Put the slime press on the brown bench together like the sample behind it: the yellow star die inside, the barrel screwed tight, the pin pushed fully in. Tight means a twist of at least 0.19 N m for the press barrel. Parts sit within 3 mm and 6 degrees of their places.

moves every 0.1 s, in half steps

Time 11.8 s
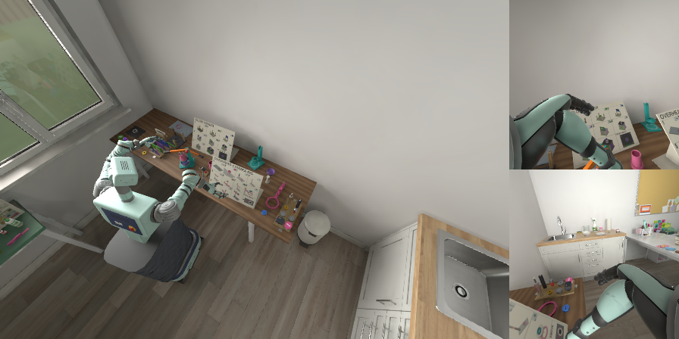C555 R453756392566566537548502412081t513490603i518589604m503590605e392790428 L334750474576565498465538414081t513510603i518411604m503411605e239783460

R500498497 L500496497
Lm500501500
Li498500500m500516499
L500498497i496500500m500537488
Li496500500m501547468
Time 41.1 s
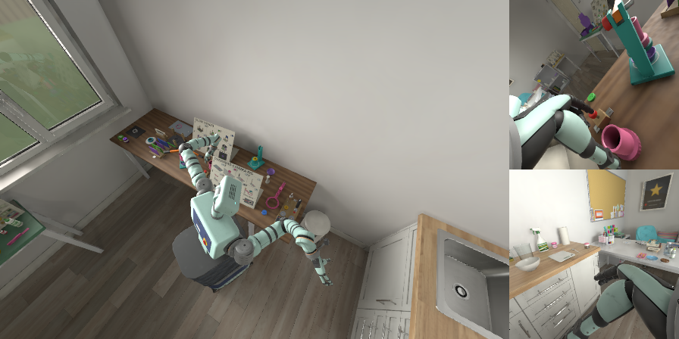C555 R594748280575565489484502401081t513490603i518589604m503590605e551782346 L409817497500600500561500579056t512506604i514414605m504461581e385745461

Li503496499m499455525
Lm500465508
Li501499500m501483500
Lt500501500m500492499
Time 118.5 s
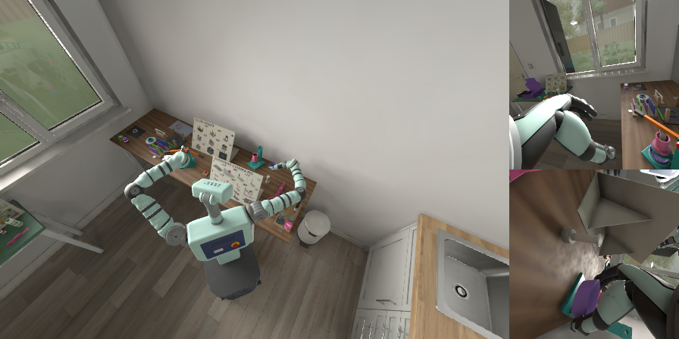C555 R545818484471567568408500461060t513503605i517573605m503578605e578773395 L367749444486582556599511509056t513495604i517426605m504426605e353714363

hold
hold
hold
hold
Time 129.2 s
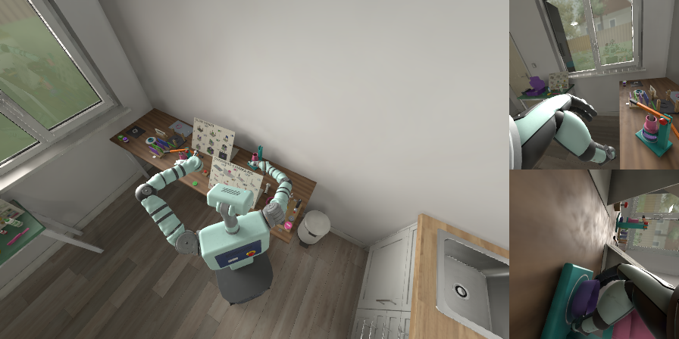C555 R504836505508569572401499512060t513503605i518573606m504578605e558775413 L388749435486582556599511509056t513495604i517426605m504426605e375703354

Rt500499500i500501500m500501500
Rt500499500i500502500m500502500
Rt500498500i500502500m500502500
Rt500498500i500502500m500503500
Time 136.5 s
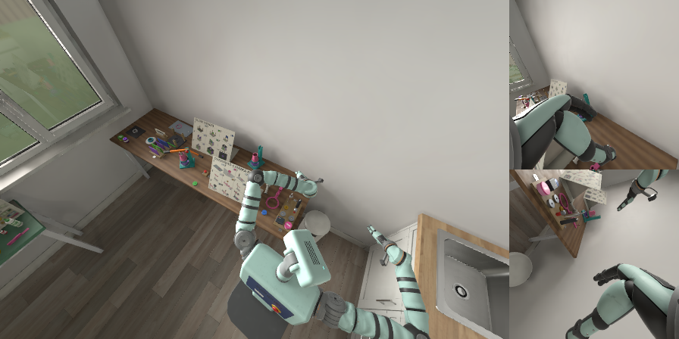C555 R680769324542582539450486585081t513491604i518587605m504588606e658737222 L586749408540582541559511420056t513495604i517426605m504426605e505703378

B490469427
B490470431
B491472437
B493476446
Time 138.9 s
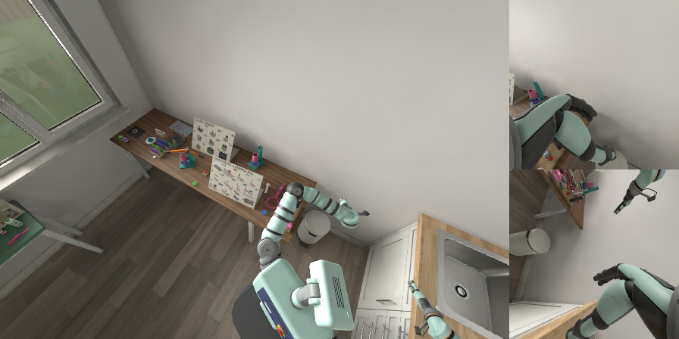C555 R700769260552582525477486596081t513491604i518587605m504588606e649737164 L642753363561578512528493404056t513495604i517426605m504426605e554706363

L524520473471510479500e497524516
L525520466465510476500e497526516
L526518462459508474500e495528517
L529514456453506471500e497528516
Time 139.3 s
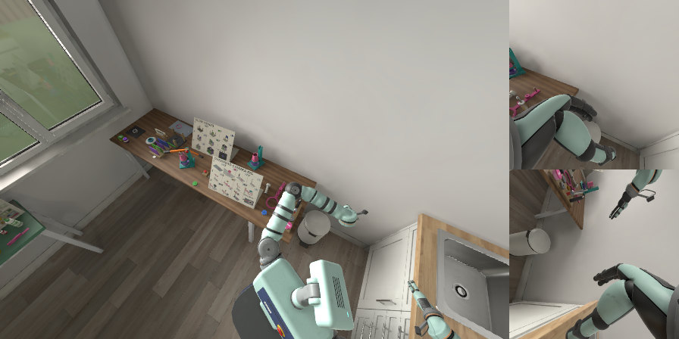C555 R701769260552582525477486596081t513491604i518587605m504588606e649737164 L649758354574566488518462409056t513495604i517426605m504426605e553711366

L529508450445506469500e491530519
L527502446439504466500e490534520
L523490445432500465500e486538522
L520480445422498464500e486542522
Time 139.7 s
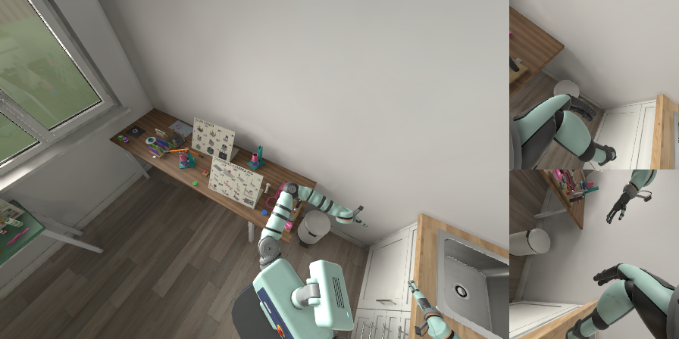C555 R700770260552582525477486596081t513491604i518587605m504588606e649737164 L656757341587532463503421439056t513495604i517426605m504426605e551717370

L519466449416498465500e484540521
L513448458410496462500e483540519
L507436468403494464500e478546521
L499424483396494463500e477546520
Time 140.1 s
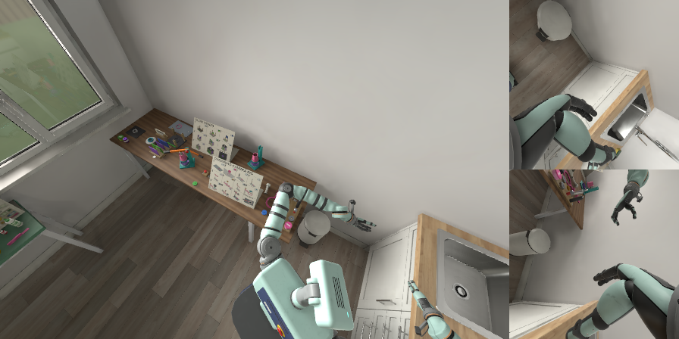C555 R700769260552582525477485596081t513491604i518587605m504588606e649737164 L659743333591480463480402503057t513495604i517426605m504426605e547725374

L492412503391494463500e475548518
L483404525388496463500e474548517
L471400547388498460500e474544514
L458402567385500458500e472546513
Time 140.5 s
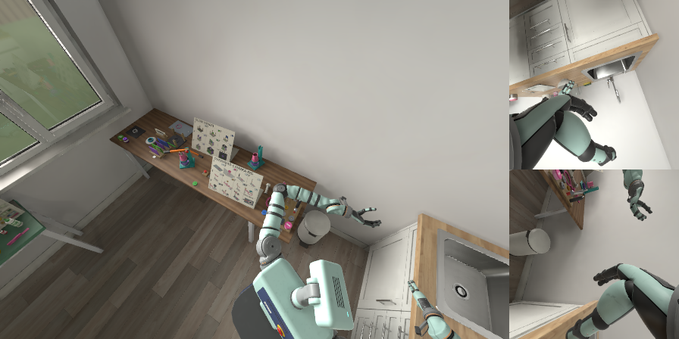C555 R700769260552582525477486596081t513491604i518587605m504588606e649737164 L655721342580439504456447572057t513495604i517426605m504426605e540734378

L442406588384502452500e468546512
L428414607388502448500e471544509
L415428620392504443500e469544507
L406442622396502436500e480544504
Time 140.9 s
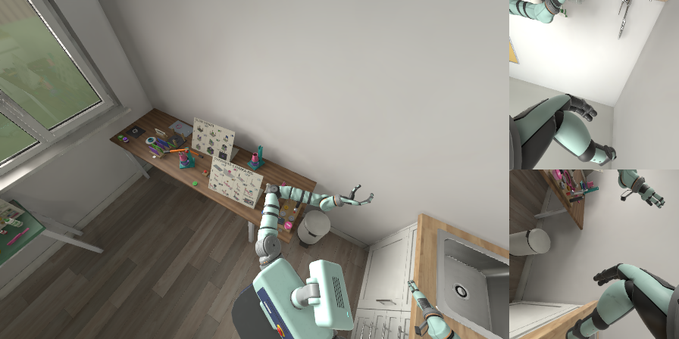C555 R700769260552582525477486596081t513491604i518587605m504588606e649737164 L639704368556439557455536582057t513495604i517426605m504426605e532742380

L403458622400496431500e492544500
L405478619402484433500e510544498
L419496613404472443500e529540494
L440510602407464459500e550532489
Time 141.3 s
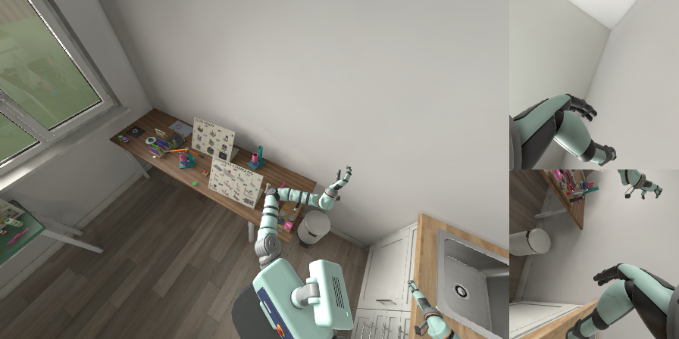C555 R700769260552582525477486596081t513491604i518587605m504588606e649737164 L619701396525479595479594526057t513495604i517426605m504426605e532750380

L456518590408458479500e566520484
L470524578406460496500e577506481
L483528560403470509500e584492476
L496532537403484520500e585482472
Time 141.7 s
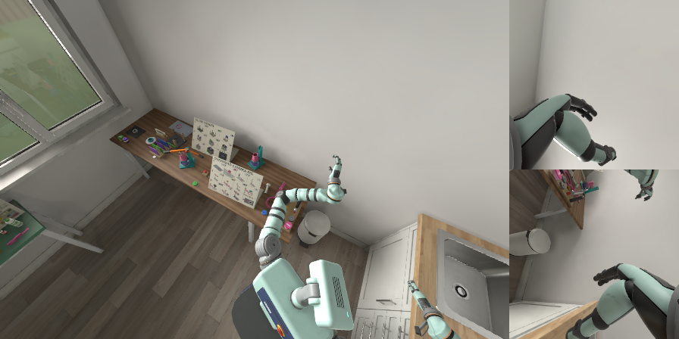C555 R700769260552582525477486596081t513491604i518587605m504588606e649737164 L613710412499547588480587454057t513495604i517426605m504426605e546751376

L508532510405500530500e585472466
L516528482407520537500e582464460
L521514462413540534500
L507494468428540511500e571464454
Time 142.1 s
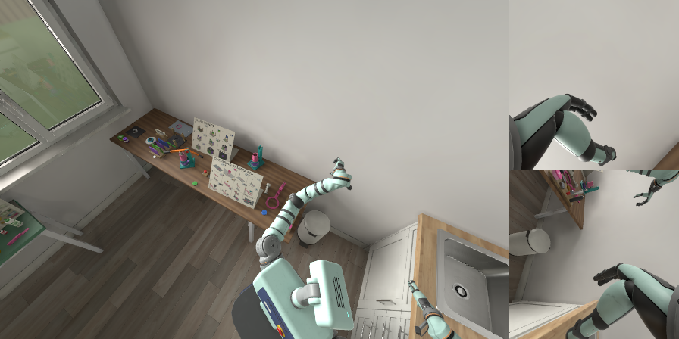C555 R700769260552582525477486596081t513491604i518587605m504588606e649736164 L617717407493591541451533419057t513495604i517426605m504426605e563744368

L474480508452510481500e546480467
L433478553472470459500e523496483
L402490579485442454500e507512495
L387502584491430457500e499520501
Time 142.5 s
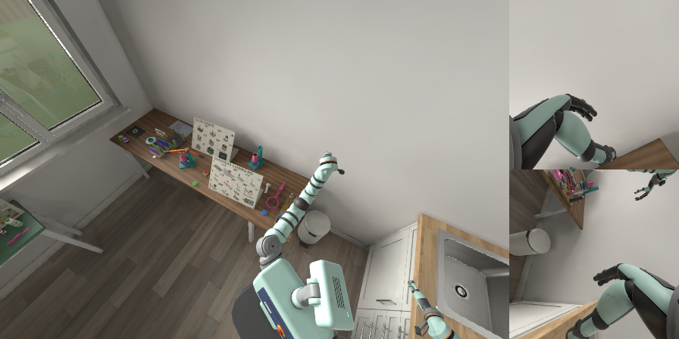C555 R700769260552582525477486596081t513491604i518587605m504588606e649737164 L603715418514597522481524405057t513495604i517426605m504426605e570743363

L379512577494426462500e494522503
L376522566496428469500e493522505
L372532555495430476500e493522505
L373540545493432481500e493522505
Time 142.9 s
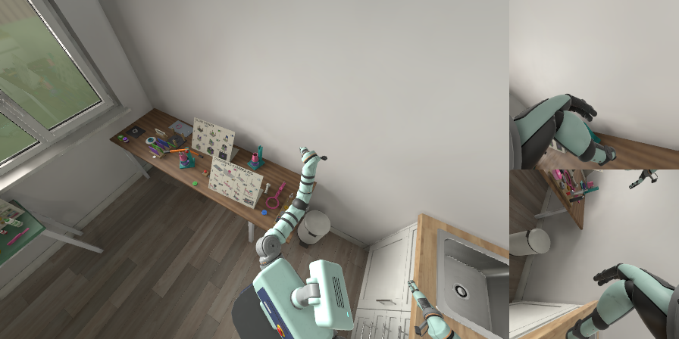C555 R700769260552582525477486596081t513491604i518587605m504588606e649736164 L577721432525594525536515408057t513495604i517426605m504426605e569747363

L378546533492434485500e494522503
L385550523492438490500e494522503
L390550514493444493500e494520503
L397548504491448498500e496518502
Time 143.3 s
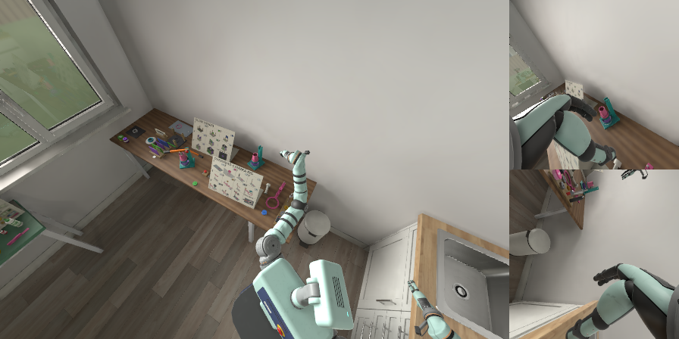C555 R700769260552582525477486596081t513491604i518587605m504588606e649737164 L553734437522594527572504431057t513495604i517426605m504426605e569751364

L405546498492452500500e496514502
L416542491492458503500e494516500
L426538490492462503500e494516500
L436532488493468505500e496514502
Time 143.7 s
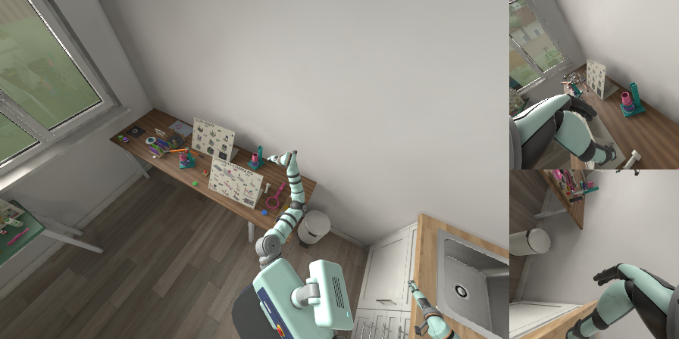C555 R700769260552582525477486596081t513491604i518587605m504588606e649736164 L537744435514596525589499454057t513495604i517426605m504426605e568754364

L445526486493474505500e497512500
L455520487496478504500e497508500
L466514490496482504500e499506499
L477508493497488503500e500504500
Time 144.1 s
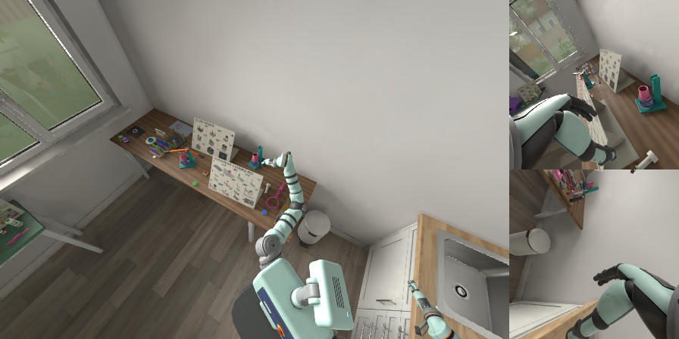C555 R700769260552582525477486596081t513491604i518587605m504588606e649736164 L528749433508597523594499467057t513495604i517426605m504426605e567756364

L486502495
hold
hold
L513522504501498501500t500497500i500501500m500501500
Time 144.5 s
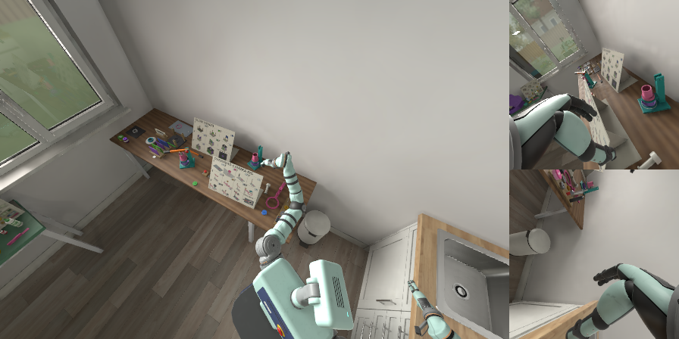C555 R700769260552582525477486596081t513491604i518587605m504588606e649737164 L528750432508597523595500469057t513495604i517426605m504426605e567757364

L530550511506498503500t500495500i500505500m500505500
L542572516510498501500
L548586519513498501500t500492500i500505500m500502500
L546592520513500501500t500499500i501502500m500502500
